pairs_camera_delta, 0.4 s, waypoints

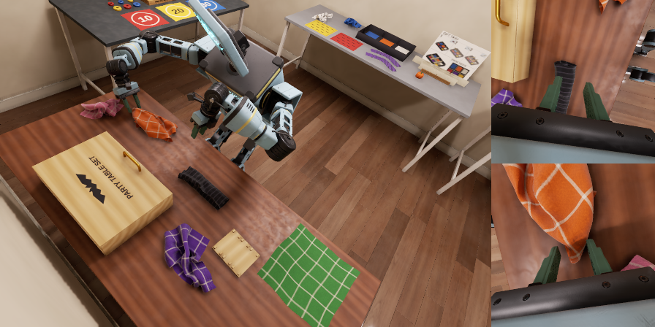R -575 -286 1361, 15 81 57, -64 52 -57, 44. L -193 -123 1068, -44 57 70, 59 -40 70, 36. Base. Camera 1005, 19 -62 -76

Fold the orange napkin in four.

R: position x=+0 y=-5 z=-5 rotation rx=+0.5 ry=-0.7 rz=+0.7 grip=+1 | L: position x=-5 y=-3 z=+4 rotation rx=+0.4 ry=+0.0 rz=-0.6 grip=+24 | base forward=+0 left=+0 turn_left=+0.0
